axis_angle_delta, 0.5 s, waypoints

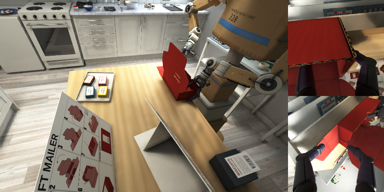R 269 -203 911, 62 55 -56, 14 63 77, 60, tips 0 -38 146, 0 38 146. L 364 112 862, 48 9 -87, 0 99 11, 59, tips 0 38 146, 0 -37 146. Base. Camera 859 628 1465, -25 -67 -70, -96 28 6

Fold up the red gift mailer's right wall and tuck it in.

right position: -3.4 -1.8 -8.3; rotation: 0.75 -0.52 -0.41 10.1; thumb: 0.0 0.1 0.0; index: 0.0 0.0 0.0
left position: -0.2 0.0 -1.0; rotation: 0.93 0.34 -0.15 1.7; gripper: 8.6; thumb: 0.0 0.0 0.0; index: 0.0 -2.7 0.1
